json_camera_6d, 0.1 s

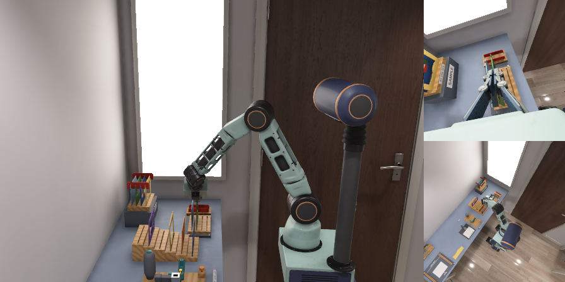R -66 256 1711, 0 45 89, 100 1 -1, 1. Base. Camera 850, 1 -96 -27
{"arm": {"position": [-0.066, 0.256, 1.711], "rotation": [0.010, -0.892, 0.451, 1.000, 0.009, -0.006], "gripper": 0.001}, "base": [0.000, 0.000, 0.000]}

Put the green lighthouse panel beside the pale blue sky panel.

{"arm": {"position": [-0.065, 0.258, 1.715], "rotation": [0.011, -0.892, 0.451, 1.000, 0.009, -0.006], "gripper": 0.000}, "base": [0.000, 0.000, 0.000]}
